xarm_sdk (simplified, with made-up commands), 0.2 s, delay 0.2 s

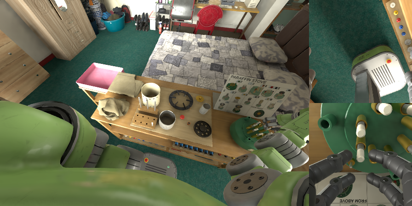R 507 -628 157, 13 -2 -99, 0 100 -2, 20, tips 18 -18 146, 18 18 146, -18 16 146, -18 -16 146. L 83 527 60, 0 0 -100, 87 -50 0, 126, tips 18 74 147, 18 -74 147, -18 -74 147, -18 74 147. Base. Camera 99 17 788, 51 14 -85, 26 -97 0
right.set_servo_cartesian([507.3, -628.4, 156.5, -179.1, 7.7, -180.0])
right.set_gripper_position(136)
right.move_thumb(18.4, -17.7, 146.4)
right.move_index(18.4, 18.4, 146.4)
right.move_middle(-18.4, 15.9, 146.3)
right.move_ring(-18.4, -15.8, 146.2)
left.set_servo_cartesian([83.3, 526.6, 59.5, -180.0, -0.2, 60.2])
left.set_gripper_position(850)
left.move_thumb(18.4, 74.0, 146.6)
left.move_index(18.4, -74.1, 146.5)
left.move_middle(-18.4, -74.1, 146.5)
left.move_ring(-18.4, 74.1, 146.5)
base.move(0.0, 0.0, 0.0)

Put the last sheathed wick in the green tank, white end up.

right.set_servo_cartesian([508.3, -619.5, 186.0, -179.2, 7.7, -179.5])
right.set_gripper_position(255)
right.move_thumb(18.4, -27.3, 146.5)
right.move_index(18.4, 26.5, 146.4)
right.move_middle(-18.4, 27.3, 146.5)
right.move_ring(-18.4, -26.5, 146.5)
base.move(0.1, 0.1, 0.0)
